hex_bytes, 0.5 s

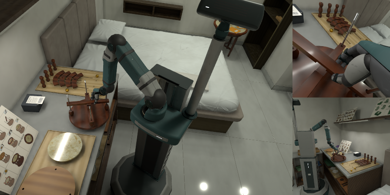R -258 1113 1033, -26 94 -20, -42 7 91, 24, tips 15 26 124, 24 66 126, 7 65 125. Base. Camera 2048, 8 71 70, 99 -11 0

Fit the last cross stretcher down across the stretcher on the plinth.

80180C7F195D72A857E6A800800800800800800800800800800800800
